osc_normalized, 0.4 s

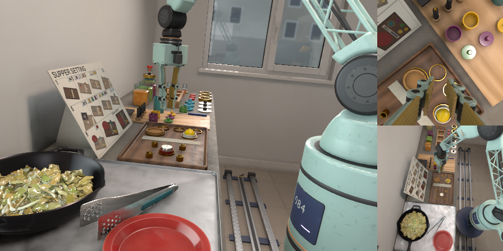R 447 -582 123, -1 1 -100, -86 -50 0, 28. Base. Camera 596 599 385, -20 -94 -28, -98 18 9

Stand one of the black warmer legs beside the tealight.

[0.389, -0.424, -0.001, 0.000, 0.000, 0.000, 0.68, 0.000, 0.000, 0.000]
